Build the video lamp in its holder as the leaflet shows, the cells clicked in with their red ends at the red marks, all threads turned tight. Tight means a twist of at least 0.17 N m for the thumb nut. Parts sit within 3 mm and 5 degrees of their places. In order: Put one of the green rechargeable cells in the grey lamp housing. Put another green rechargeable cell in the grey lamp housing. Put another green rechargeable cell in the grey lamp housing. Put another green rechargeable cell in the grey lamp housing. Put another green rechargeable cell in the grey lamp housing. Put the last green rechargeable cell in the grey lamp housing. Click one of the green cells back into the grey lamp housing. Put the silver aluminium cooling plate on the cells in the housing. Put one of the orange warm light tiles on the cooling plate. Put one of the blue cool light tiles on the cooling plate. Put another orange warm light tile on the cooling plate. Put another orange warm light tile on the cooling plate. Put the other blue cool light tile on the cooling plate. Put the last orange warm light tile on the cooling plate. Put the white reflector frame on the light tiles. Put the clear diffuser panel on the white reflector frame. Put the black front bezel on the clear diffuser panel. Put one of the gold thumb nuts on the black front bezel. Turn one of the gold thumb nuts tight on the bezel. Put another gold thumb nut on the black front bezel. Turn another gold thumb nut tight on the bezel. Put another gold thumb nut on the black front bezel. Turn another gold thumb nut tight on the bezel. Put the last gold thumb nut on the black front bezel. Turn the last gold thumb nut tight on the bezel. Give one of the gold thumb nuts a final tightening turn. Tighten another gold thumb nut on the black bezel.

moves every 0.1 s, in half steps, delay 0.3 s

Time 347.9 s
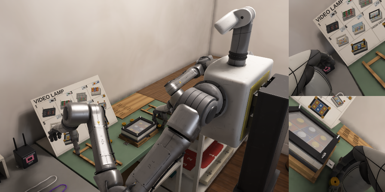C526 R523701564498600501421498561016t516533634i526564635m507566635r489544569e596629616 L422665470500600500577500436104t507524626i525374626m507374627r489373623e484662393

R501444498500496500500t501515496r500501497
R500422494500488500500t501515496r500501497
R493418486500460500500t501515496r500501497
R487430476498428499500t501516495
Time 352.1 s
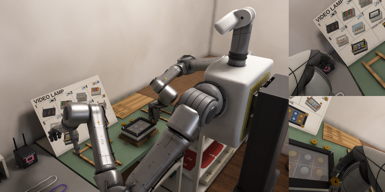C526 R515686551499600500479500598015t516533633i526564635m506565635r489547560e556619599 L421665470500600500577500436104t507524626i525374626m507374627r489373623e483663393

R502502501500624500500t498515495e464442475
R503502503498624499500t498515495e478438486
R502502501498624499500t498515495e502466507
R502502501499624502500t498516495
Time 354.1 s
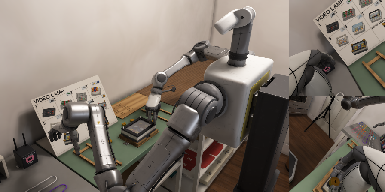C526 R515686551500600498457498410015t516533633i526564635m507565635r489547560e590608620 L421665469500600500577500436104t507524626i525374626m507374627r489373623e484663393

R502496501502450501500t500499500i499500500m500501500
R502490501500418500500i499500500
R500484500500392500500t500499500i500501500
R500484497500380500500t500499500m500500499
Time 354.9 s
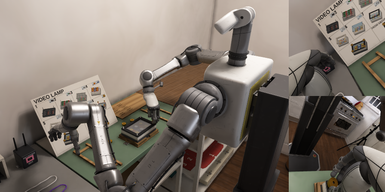C526 R515684551500600498544498410019t515531634i526566635m507567635r489547560e568611610 L421665470500600500577500436104t507524626i525374626m507374627r489373623e484663393

R503498500503378500500r500499506
R503498500503378500500r500499506e431456442
R504498498503378500500r500499505e434434439
R504498498503378500500r500499504 Le498502506
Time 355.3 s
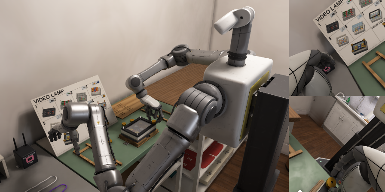C526 R515684551501600498598499479027t515528634i526572636m507572635r489545565e550606598 L421665469500600500577500436104t507524626i525374626m507374627r489373623e484663393

R504498501503376500500e462434458
R506498502502376501500
R503494503502378501500 L502494501
R504498501502380501500
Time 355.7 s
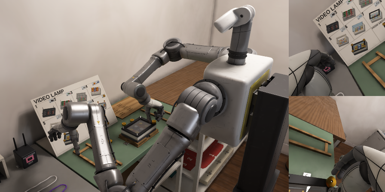C526 R515684550502600500578499563027t515529635i526572636m507573635r489543571e540593588 L422665469500600500577500436104t507524626i525374626m507374627r489373623e484663393

R504498501502380501500
R504498501500380500500e526456522
R504498501500380500500
R506498502500380500500
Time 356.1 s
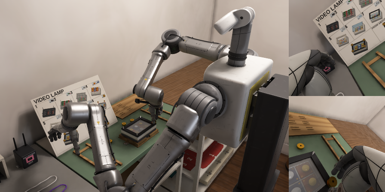C526 R515684551500600502499498600027t515529635i526572636m507573635r489543571e540580586 L421665469500600501577500436104t507524626i525374626m507374627r489373623e483663393

R506498502499380502500e556438536
R503502503499380502500
R502504504497384500500e583472560
R503504505498404499500e590502570
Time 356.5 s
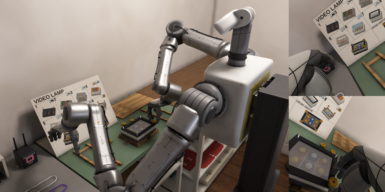C526 R515684551499600502421498562027t515529635i526572636m507573635r489543571e549569593 L421665470500600501577500436104t507524626i525374626m507374627r489373623e483663393

R504504508499430502500e572512558
R500502506497462503500e536510528
hold
hold
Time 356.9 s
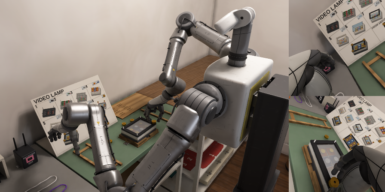C526 R515685551499600501401499489027t515529635i526572636m507573635r489543571e564567604 L421665469500600501577500436104t507524626i525374626m507374627r489373623e483663393

hold
R502502501t501503500i499498500m500499501e503508505
Rt501506500i499494500m500496501e506514508
R503504500t501506500m500495500e506518508
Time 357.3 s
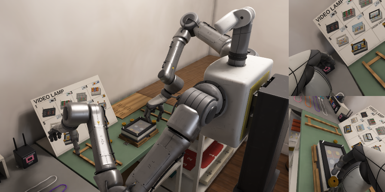C526 R515685552498600500402498478027t515529635i526572636m507573635r489543571e566567606 L421665469500600501577500436104t507524626i525374626m507374627r489373623e484663393

R501502498500504500500t500502500i500498500m500497500e508522509
R501502498500526500500t500505498i500499499m499499499r500500499e518546523
R503500500500552500500t501510497i500497498m499497498r500500497
R504500498500584500500t501514496i499495498m500496498
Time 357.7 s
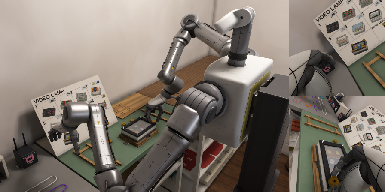C526 R515686552498600500402498479019t516533635i525568636m507569636r489543571e568570608 L421665470500600500577500436104t507524626i525374626m507374627r489373623e483663393

R503500497500608500500t501512496r500500497e447580482
R501500496499620502500t501512496i499493498m500497499r500500497e421574457
R498500496502622501500t501511497r500500497
R498500496503622500500t501512497r500501497
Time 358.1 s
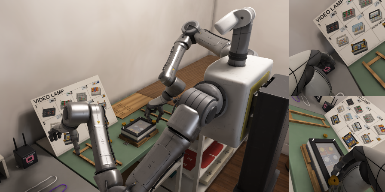C526 R515686552499600500403499525017t516534634i526568635m507567634r489543569e565585609 L422665470500600500577500436104t507524626i525374626m507374627r489373623e483663393

R501500496503624500500t501512497i499494499r500501497e426550435
R501500498503624500500t501513497i499495499r500501497e421492426
R498500499503622500500t501512497r500501497e428460427
R498498499503624500500t501512496i499494498e453476450
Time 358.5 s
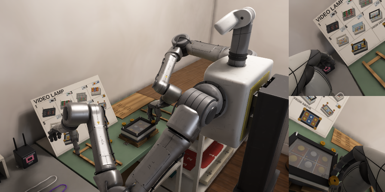C526 R515686551500600500458499591016t516534634i526567635m507566634r489544565e550599598 L421665469500600500577500436104t507524626i525374626m507374627r489373623e483663393

R499500502500624500500t501512496r500501498e481502479
R499500504500622500500t500511497i499493498r500501499
R499498504500622500500t500511497r500501499
R499500504500622500500t500511497
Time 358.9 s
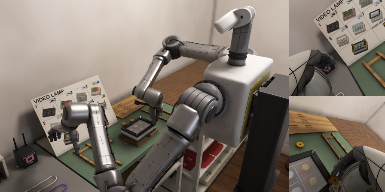C526 R515686550501600502545498589016t516535634i526568635m507567634r489545561e540594588 L421665469500600501577500436104t507524626i525374626m507374627r489373623e484663393

R499500504500624500500t501512497
R500500506502624501500t500512497
R503500505502624501500t500511497
R503500505499624502500t500511497
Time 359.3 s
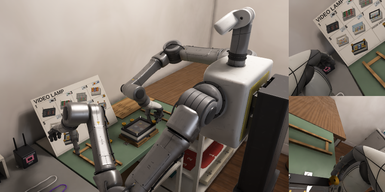C526 R514686551502600500598498522017t516534634i526568635m506566634r489546560e546604594 L421665469500600500577500436104t507524626i525374626m507374627r489373623e483663393

R503500505499622502500t500511497
R505500504499622502500t500511497
R505500504499624502500t500511497
R505500504499624502500t500511497
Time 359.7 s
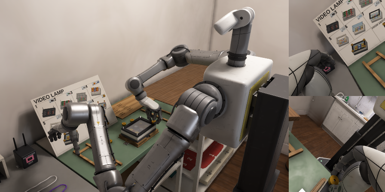C526 R514686551502600499577498437016t516535634i526568635m506567634r489546560e562611606 L421665470500600501577500436104t507524626i525374626m507374627r489373623e483663393

R506500502499620502500t500511497
R506500502499600502500t500511497
R506500500497572503500t500511497
R504500498497538503500t500511497
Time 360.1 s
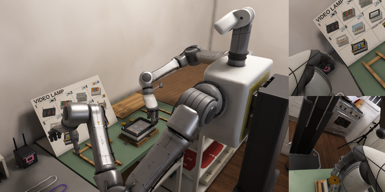C526 R514686552501600499500499400016t516534634i526568635m506566634r489546560e583611617 L421665470500600501577500436104t507524626i525374626m507374627r489373623e483663393

R503498500497514500500t500511497
Rt500511497
Rt500511497
R503498500502496501500t500508497i499494498m500498499
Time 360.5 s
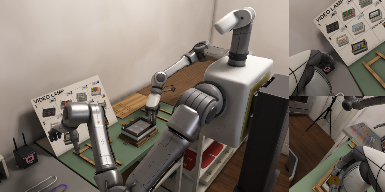C526 R514686552499600498457498410016t516534634i526568635m506566634r489546560e590608620 L421665470500600500577500436104t507524626i525374626m507374627r489373623e483663393

R503496500502476501500t500503500i500498500m500499500
R501492498500450500500t500499500i500501500m500501500
R501486498500418500500
R501482498500392500500t500499500i500501500m500501500
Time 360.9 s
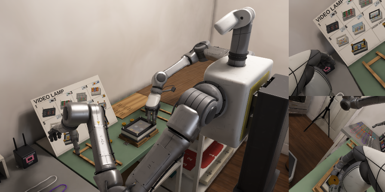C526 R514686552499600499460498408017t516535634i526568635m507567634r489546560e589609619 L421665470500600500577500436104t507524626i525374626m507374627r489373623e483663393

R500486497501380498500t500499500m500501500
R498492496501378498500t499496500i500503500m500504500r500499503
R500496497501378498500m500504501r500498506
R503498497503378500500r500497507
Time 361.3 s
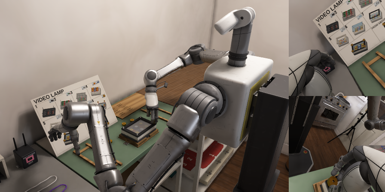C526 R514684552500600498523498403019t516533634i526570636m507568634r489546560e574612613 L421665470500600500577500436104t507524626i525374626m507374627r489373623e483663393

R504498498503378500500t500498500i499501500m500502501r500498507
R504498498503376500500
R503496500503376500500r500500503e428450440
R503496500504378501500e435432440
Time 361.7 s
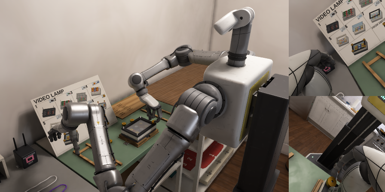C526 R514683551501600498590498457026t515530634i526573636m507572635r489543567e554608601 L421665469500600500577500436104t507524626i525374626m507374627r489373623e483663393

R503498500504378501500 Le497500503
R506500500503378500500e464442459
R506500502503378500500 Le492506504
R503494503502378501500
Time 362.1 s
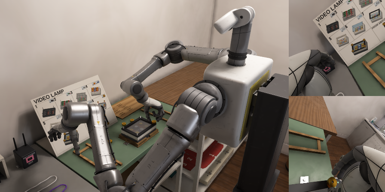C526 R514683551501600500590499544028t515529634i525573636m507572635r489543571e542596590 L421665469500600500577500436104t507524626i525374626m507374627r489373623e484662393

R504496501502378501500
R507500501500378500500
R504498501500380500500e526454522
R503498503500380500500
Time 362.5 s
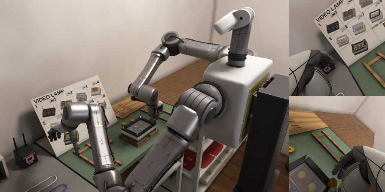C526 R514683551501600501521499598028t515529634i525573636m507572635r489543571e539583586 L421665469500600501577500436104t507524626i525374626m507374627r489373623e483663393

R503498503499380502500
R504498501499380502500
R504502501499378502500
R506508502499382502500e583474562
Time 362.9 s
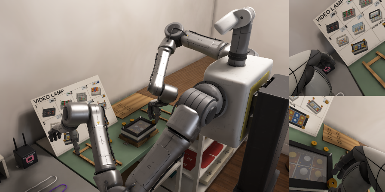C526 R515683551500600502437499578028t515529634i525573636m507573635r489543571e547573592 L421665470500600501577500436104t507524626i525374626m507374627r489373623e483663393

R505508504497404500500e585502566
R503508505497430500500e567514551
R502504504499462502500e535512527
hold
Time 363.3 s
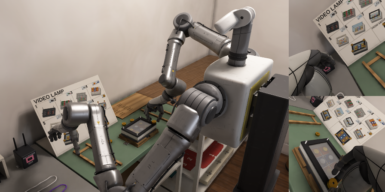C526 R515685551499600501400499502028t515529634i525573636m507573635r489543571e562567603 L421665469500600501577500436104t507524626i525374626m507374627r489373623e484663393

R501498498497500500500
hold
hold
hold
